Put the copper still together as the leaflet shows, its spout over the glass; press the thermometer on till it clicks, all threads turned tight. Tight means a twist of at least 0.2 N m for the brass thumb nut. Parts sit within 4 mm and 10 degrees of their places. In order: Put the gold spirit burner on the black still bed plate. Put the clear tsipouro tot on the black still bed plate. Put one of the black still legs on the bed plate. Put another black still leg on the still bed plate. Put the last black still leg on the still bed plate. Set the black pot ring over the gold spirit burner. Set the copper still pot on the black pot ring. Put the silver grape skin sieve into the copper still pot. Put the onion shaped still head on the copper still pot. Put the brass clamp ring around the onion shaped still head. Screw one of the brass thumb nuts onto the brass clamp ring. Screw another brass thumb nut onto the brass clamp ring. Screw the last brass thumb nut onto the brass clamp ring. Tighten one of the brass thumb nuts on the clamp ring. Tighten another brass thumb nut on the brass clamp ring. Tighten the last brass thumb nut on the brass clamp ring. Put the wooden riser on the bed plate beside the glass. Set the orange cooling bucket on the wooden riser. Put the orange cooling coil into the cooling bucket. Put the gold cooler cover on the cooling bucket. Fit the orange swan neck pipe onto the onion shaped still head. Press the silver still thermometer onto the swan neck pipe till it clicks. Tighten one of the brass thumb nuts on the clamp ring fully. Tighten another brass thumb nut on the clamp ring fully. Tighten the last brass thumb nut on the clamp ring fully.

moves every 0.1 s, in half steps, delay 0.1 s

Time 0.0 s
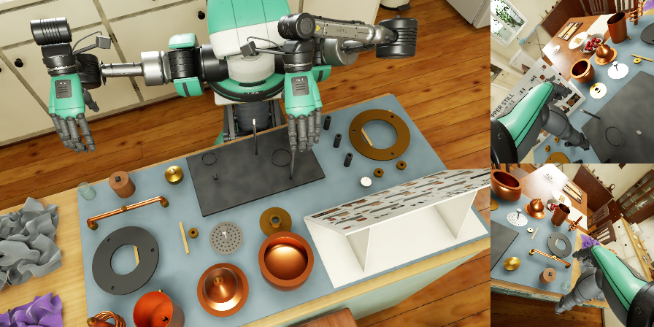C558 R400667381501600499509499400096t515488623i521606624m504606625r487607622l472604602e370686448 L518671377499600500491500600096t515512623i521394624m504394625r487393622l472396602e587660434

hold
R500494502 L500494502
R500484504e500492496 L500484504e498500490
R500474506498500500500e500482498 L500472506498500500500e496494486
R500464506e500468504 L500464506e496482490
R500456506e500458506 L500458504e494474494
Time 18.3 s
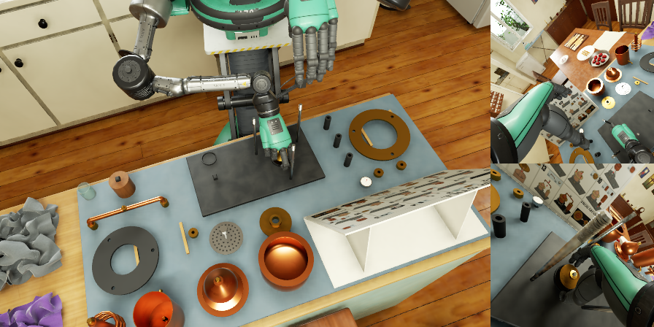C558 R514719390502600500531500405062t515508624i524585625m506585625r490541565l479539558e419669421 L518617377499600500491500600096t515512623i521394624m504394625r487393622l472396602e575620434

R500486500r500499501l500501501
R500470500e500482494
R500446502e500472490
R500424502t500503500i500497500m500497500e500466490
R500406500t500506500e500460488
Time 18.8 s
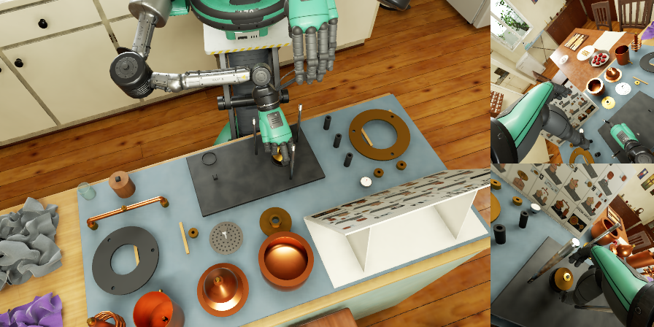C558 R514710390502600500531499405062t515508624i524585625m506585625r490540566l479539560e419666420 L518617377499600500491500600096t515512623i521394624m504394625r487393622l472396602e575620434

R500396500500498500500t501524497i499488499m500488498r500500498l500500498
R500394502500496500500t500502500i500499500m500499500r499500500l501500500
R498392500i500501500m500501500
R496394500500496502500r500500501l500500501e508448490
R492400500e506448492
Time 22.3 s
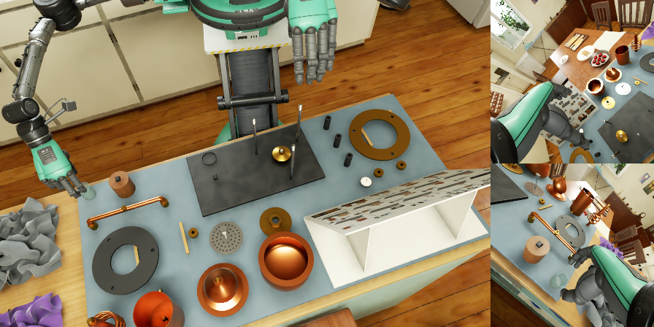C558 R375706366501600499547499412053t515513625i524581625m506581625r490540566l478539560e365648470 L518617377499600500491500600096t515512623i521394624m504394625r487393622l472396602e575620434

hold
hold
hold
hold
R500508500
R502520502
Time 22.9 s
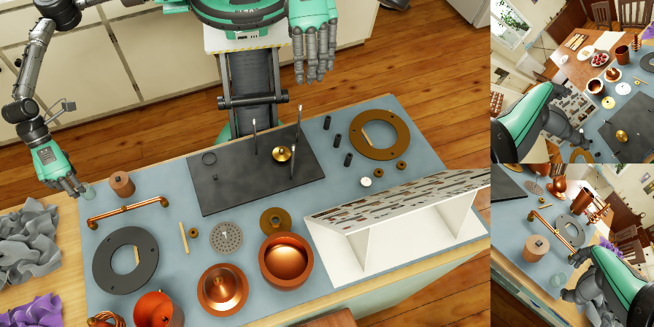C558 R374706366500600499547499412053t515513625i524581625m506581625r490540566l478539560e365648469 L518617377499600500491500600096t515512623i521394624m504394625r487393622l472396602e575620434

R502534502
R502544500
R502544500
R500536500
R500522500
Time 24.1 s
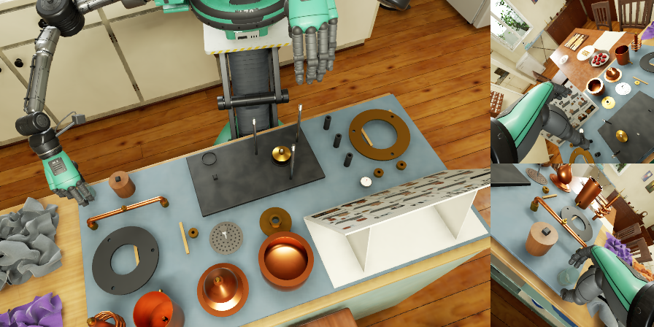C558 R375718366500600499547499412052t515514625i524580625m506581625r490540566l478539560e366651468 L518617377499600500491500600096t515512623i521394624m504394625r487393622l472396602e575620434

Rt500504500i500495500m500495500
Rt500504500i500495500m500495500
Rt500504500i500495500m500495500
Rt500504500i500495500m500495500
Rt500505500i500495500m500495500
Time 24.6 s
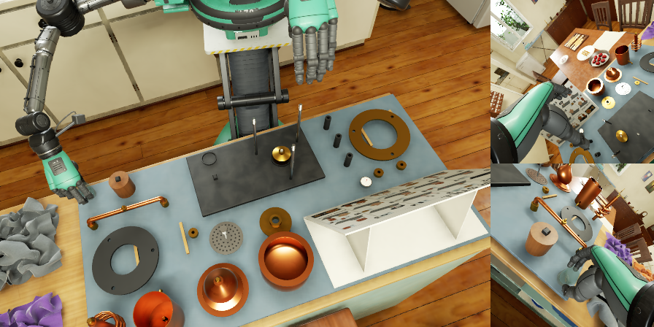C558 R375718366500600499547499412035t515522625i524572625m506572625r490540566l478539560e366651468 L518617377499600500491500600096t515512623i521394624m504394625r487393622l472396602e575620434

Rt500500499i499500500m500495500
Rt500503499i500499500m500499500
Rt501511498i499496499m500497499r500500498l501500499
Rt501518496i499492498m500495497r500500497l501500497
Rt501516496
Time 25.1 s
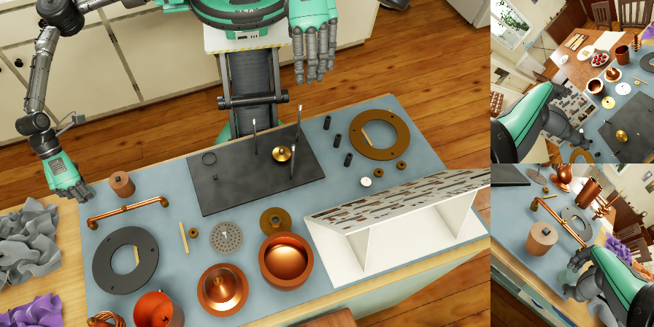C558 R375718366500600499547499412031t515523624i524570625m506569625r490540566l479539559e366651468 L518617377499600500491500600096t515512623i521394624m504394625r487393622l472396602e575620434

Ri499492498m500493497r500500497l501500497
Ri499491498m500493498r500500497l500500498
Rt501515496l500500498
Rr500500497l500500498
R502496502t501516496m500492498l500501498
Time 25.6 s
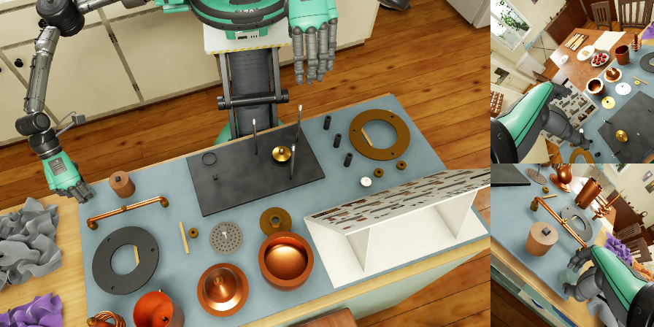C558 R375718366500600499547499412029t515525624i523570625m506569625r490540561l479539555e366651468 L518617377499600500491500600096t515512623i521394624m504394625r487393622l472396602e575620434

R502488502r500501497l500501498
R504470502t501517496i499490498l500501498
R510450504l500501498
R522432508500498500500r499501499
R538418511500496500500
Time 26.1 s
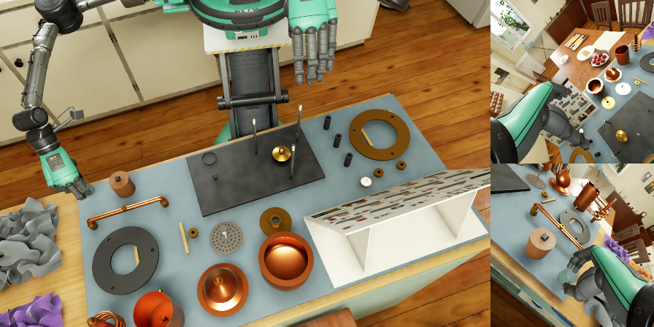C558 R376712366500600499547499412029t515525624i524569625m506568625r491541558l478541552e365649469 L518617377499600500491500600096t515512623i521394624m504394625r487393622l472396602e575620434

R552420515502496500500
R566436521502494500500r500501499l500501499
R580454524500494500500
R591476528500494500500
R599490530
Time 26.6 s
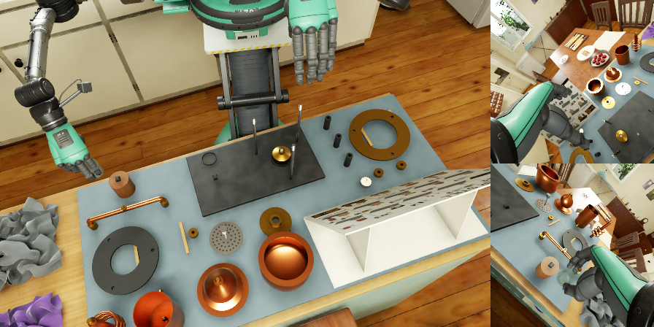C558 R392694371500600499551499414029t515525624i524569625m506568625r490542556l478542551e364644474 L518617377499600500491500600096t515512623i521394624m504394625r487393622l472396602e575620434

R603498530500496498500
R605500530500494498500
R605500532502494498500
R605500532502494498500
R605498530500494500500
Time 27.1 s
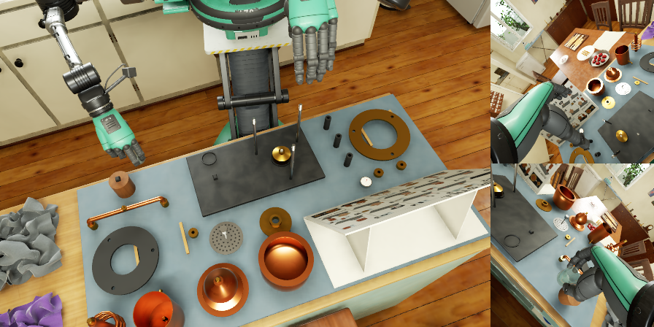C558 R420693379500600499555499417029t515525624i524569625m506568625r490542556l478542551e364644473 L518617377500600500491500600096t515512623i521394624m504394625r487393622l472396602e575620434

R603500530500494500500
R599506530
R593520528500496498500e519530456
R584538526500494500500e521528456
R568552521500494500500e523538464
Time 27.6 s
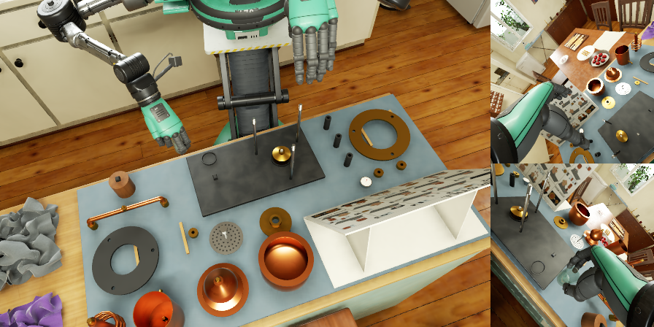C558 R447695387501600500559499419029t515525624i524569625m506568625r490542556l478542551e368653462 L518617377500600500491500600096t515512623i521394624m504394625r487393622l472396602e575620434

R552564517e518540476
R536560513500496498500
R520542506
R508524504
hold
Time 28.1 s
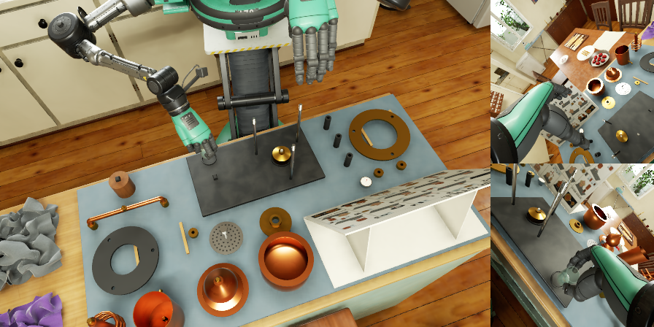C558 R460710391501600500562500422029t515525624i524569625m506568625r490542556l478542551e373661456 L518617377499600500491500600096t515512623i521394624m504394625r487393622l472396602e575620434

hold
hold
R500500500
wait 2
R500498500
hold
R500500500498500500500
R500504500
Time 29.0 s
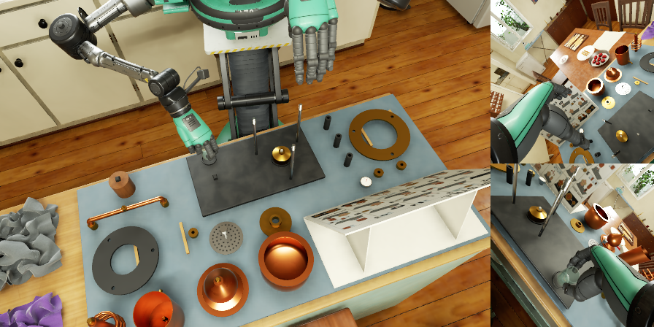C558 R461711391501600500562499422029t515525624i524569625m506568625r490542556l478542551e373662456 L518617377499600500491500600096t515512623i521394624m504394625r487393622l472396602e575620434

R498508500498500498500
R498512498
R500514500498500498500
R500514500
R500512500
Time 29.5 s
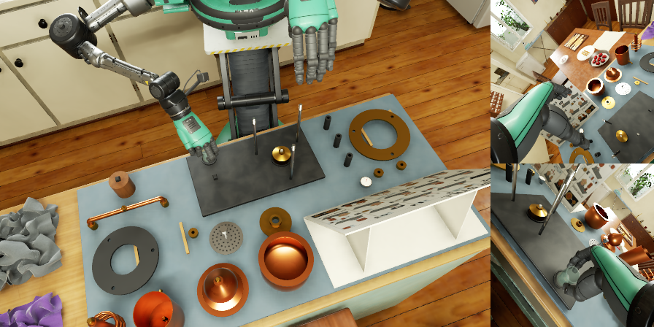C558 R461714391502600498562497422029t515525624i524569625m506568625r490542556l478542551e372662457 L518617377499600500491500600096t515512623i521394624m504394625r487393622l472396602e575620434

R500508500
R500504500
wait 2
Rt501508499i499495499m500496499
Rt500499500i500499500m500499500
Ri500501500m500501500
Rt500499500i500502500m500502500
Rt500499500i500503500m500503500
Rt500498500i500503500m500503500
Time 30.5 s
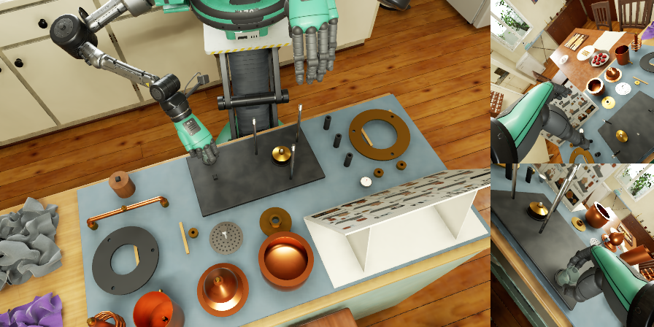C558 R460716391502600498562497422032t515523624i524571626m506570625r490542556l478542551e372663457 L518617377499600500491500600096t515512623i521394624m504394625r487393622l472396602e575620434

Rt500493500i500507500m500508500r500500503l500498503
Rr500499504l500499503
Rr500497505l500499503
Rr500499506l501498505
hold
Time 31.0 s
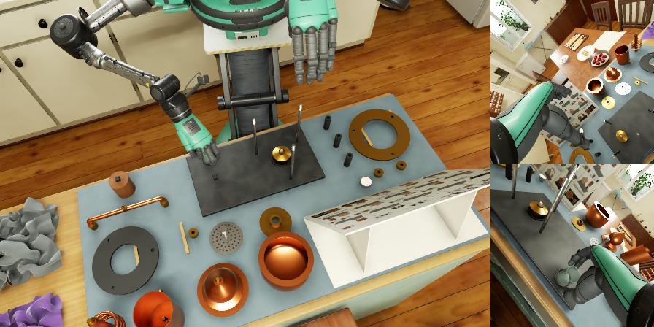C558 R460716391502600498562497422047t515516624i524578626m506578625r490540561l478541554e372663457 L518617377499600500491500600096t515512623i521394624m504394625r487393622l472396602e575620434

Rr500501503l501499504
Rr500500502
Rl500500502
hold
hold
R500486500 L514506502498502500500e522502510
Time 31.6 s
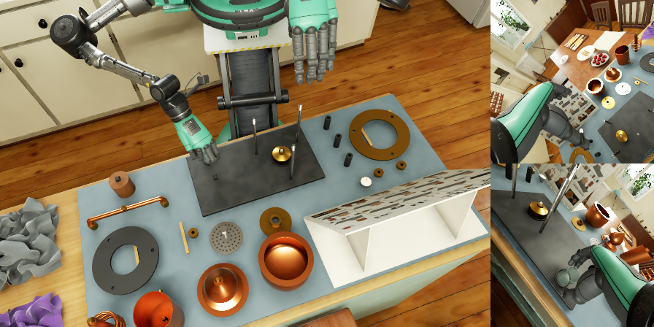C558 R460716391502600498562497422048t515515624i524578626m506578625r490540566l478539560e372663457 L518617377499600500491500600096t515512623i521394624m504394625r487393622l472396602e575620434

R502470502 L530514505498506500500e544500523
R512446504500498500500 L556526511496510500500e571506539
R524428506500496500500t500503500i500497500m500497500 L578536516494514500500e585526548
R538414511500492500500t500505500i500495500m500495500 L592544516494518502500e591548556
R548410515502490502500t500505500i500495500m500495500 L598550516494518502500e587556564
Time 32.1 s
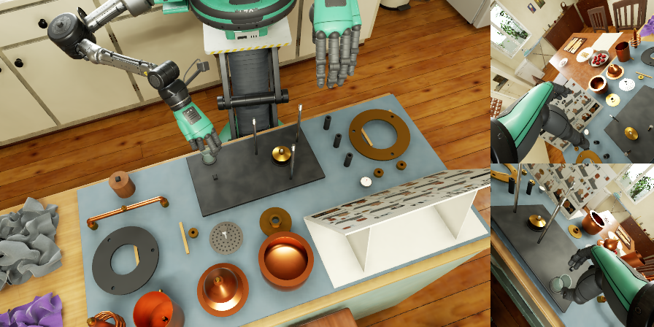C558 R464703392503600498564496423045t515517624i524577626m506577625r490540566l478539560e373660455 L532623379500600496500504600096t515512623i521394624m504394625r487393622l472396602e589623441

R554408515502490502500t500506499i500497499m500497499 L600548516494518500500e582552576
R556410517500488500500t502522495i499489498m500490497r500500498l501500498 L598548516494520500500
R556410517500488500500t500504500i500497500m500498500r500500501l501500500 L598548518494520502500
R556412519500488502500t501515496i499492498m500492498r500500498l500500498 L598550518494518502500
R562418519500488502500t499489502i501505501m500505502r500500501l500500501e559476435 L594546516494516500500
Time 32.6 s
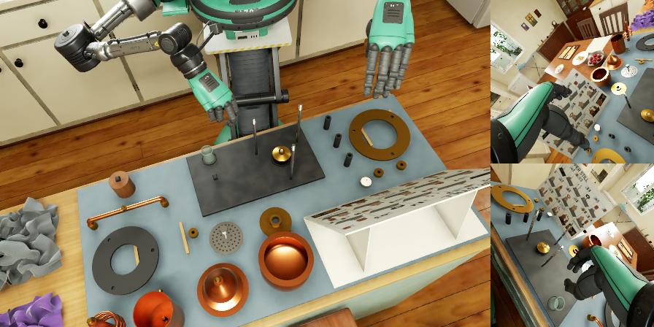C558 R479678396502600498572497430022t516531623i523568625m506569624r490540565l479539559e382659441 L559637384497599490518510598096t515512623i521394624m504394625r487393622l472396602e611637463

R568432519500488500500e563472439 L582540514494516500500
R578454524500488500500 L560530509496512500500
R588474526500488500500 L538518505498506500500
R595488528500490500500 L518508502500504500500
R599498530500490500500
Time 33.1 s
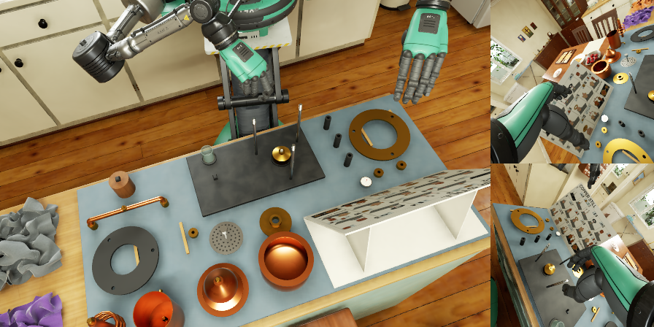C558 R500664403501600499579498439035t515522624i524572625m506573626r490540566l479539560e401653424 L576645386496599486529514595096t515512623i521394624m504394625r487393622l472396602e618641481

R599506530500488500500
R595516528500488500500
R584536526500488498500
R574558521500488498500
R566576519500488498500e542526499
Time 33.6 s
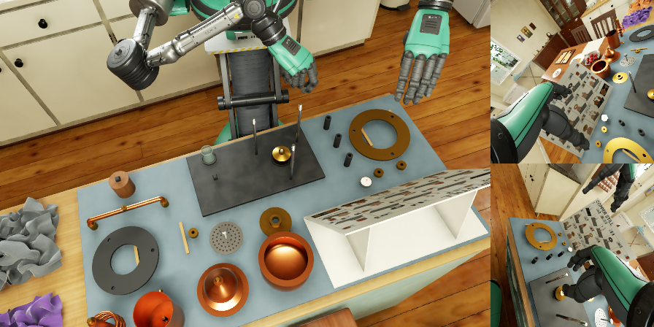C558 R525670411501600499585499448035t515522624i524572625m506573626r490540566l479539560e424653416 L576646386496599487529514595096t515512623i521394624m504394625r487393622l472396602e618641482

R560586519500488500500e536532503
R558590517500488500500e538540507
R558590517500488498500e538540509
R556584517500488498500
R548576515498490500500
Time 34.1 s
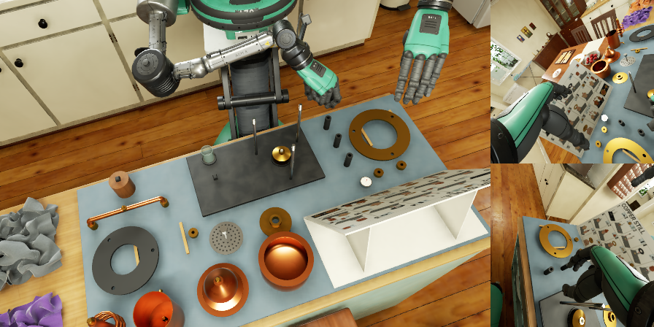C558 R542693416500600500591500458035t515522624i524572625m506573626r490540566l479539560e436662417 L576646386496599487529514595096t515512623i521394624m504394625r487393622l472396602e618641482

R534556511498492500500
R522536506500496498500
R510516502500498498500
hold
hold
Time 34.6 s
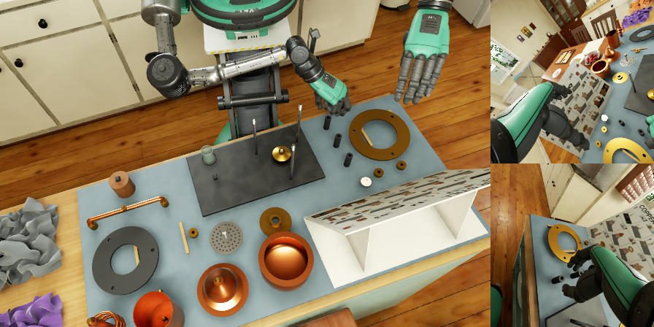C558 R550704418500600499593500463035t515522624i524572625m506573626r490540566l479539560e442667419 L576646386496599487529514595096t515512623i521394624m504394625r487393622l472396602e618641482

hold
R500510500
R500524500500500498500
R500540498
R502550498502500498500
R502550500
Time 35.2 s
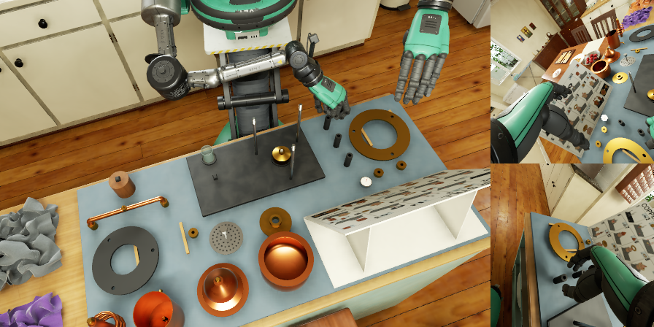C558 R550709418501600499593499463035t515522624i524572625m506573626r490540566l479539560e442670420 L576646386496599487529514595096t515512623i521394624m504394625r487393622l472396602e618641482

R500544502
R498530500
R498516500
hold
hold
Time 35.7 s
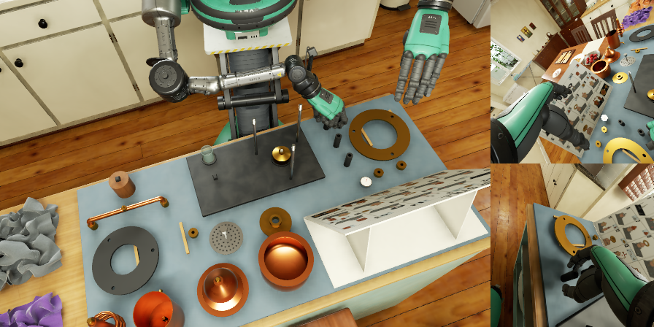C558 R550719417501600500593499463035t515522624i524572625m506573626r490540566l479539560e441675422 L576646386496599487529514595096t515512623i521394624m504394625r487393622l472396602e618641482

hold
Rt500505500i500495500m500494500
R500500500
Rt500505500i500495500m500494500
Rt500504500i500495500m500494500
Rt500503500i500495500m500494500
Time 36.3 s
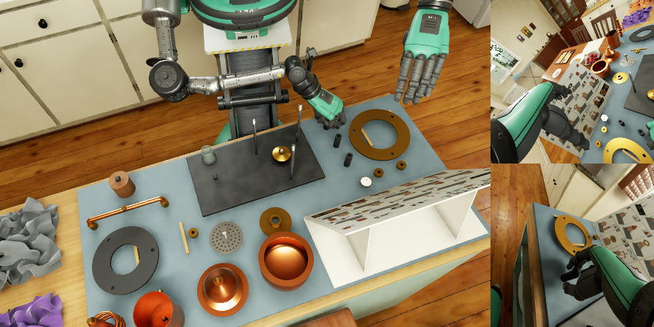C558 R550719417501600500593499463024t515527624i524567625m506566626r490540566l479539560e441675422 L576646386496599487529514595096t515512623i521394624m504394625r487393622l472396602e618641482

Rt500503500i500495500m500494500
Rt500504500i500494500m500494500
Ri500494500m500494500
Rt500504500i500494500m500494499
Rt500502500i499499499m500500499
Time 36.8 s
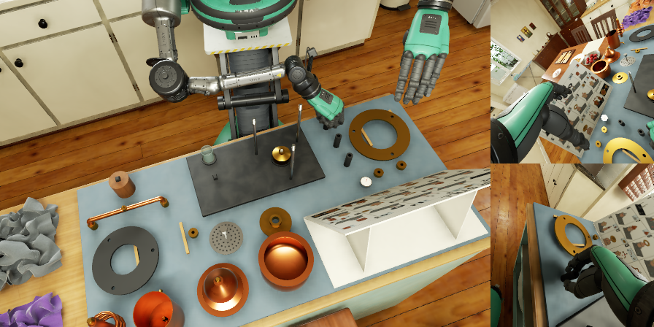C558 R550719417502600500593498463012t515531624i524559626m506558626r490540566l479539560e441675422 L576646386496599487529514595096t515512623i521394624m504394625r487393622l472396602e618641482

Rt500504499i499497499m500497498
Rt501509497i499495498m500495497r500500497l500500498
Rt501511497i499494498m500493497l501500497
Rt501508498m500494498r500500497
Rm500495498r500500497l501501497
Rr500500497
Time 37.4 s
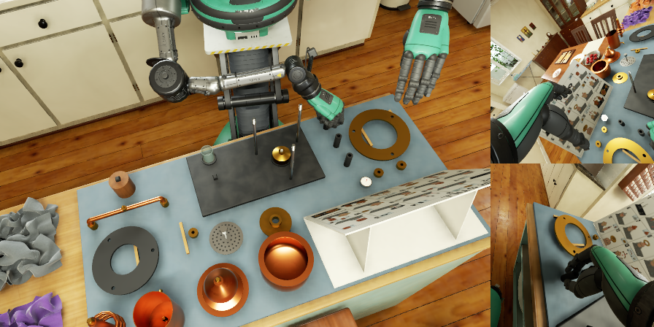C558 R550719417501600500593499463010t515533624i524558625m506558625r490540563l479539557e441675422 L576646386496599487529514595096t515512623i521394624m504394625r487393622l472396602e618641482

Rr500500497l500500498
Rr500500497l500500498
hold
R500494500r500501498l500501498
R500486500
R498468498
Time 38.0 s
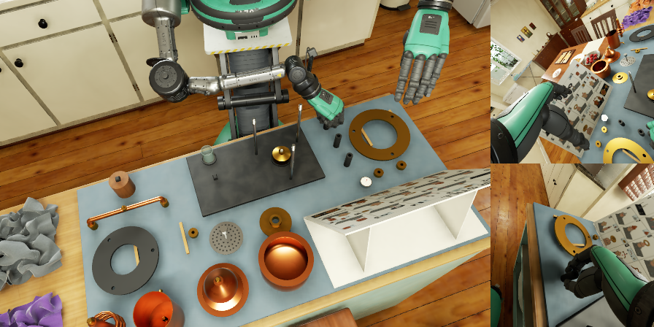C558 R550719417501600500593499463010t515532624i524558625m506557625r490540558l479540553e441675422 L576646386496599487529514595096t515512623i521394624m504394625r487393622l472396602e618641482

R494446494i499496499r499501498l500501499e496470488
R488426486
R484410478t501510497i499495498l500501499
R483402472t501511497i499494498m499494498r500502499
R481396470t501512496
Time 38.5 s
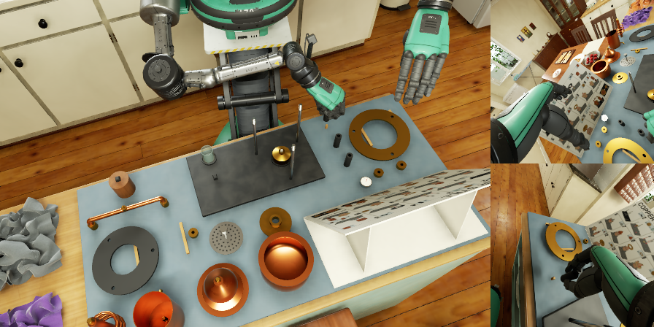C558 R548703414502600500593498463010t515532624i524558626m506557625r490541556l478541551e440667419 L576646386496599487529514595096t515512623i521394624m504394625r487393622l472396602e618641482

R479394470
R479396470
R475406463i498493498m500494497e490450490
R469422453
R459444439
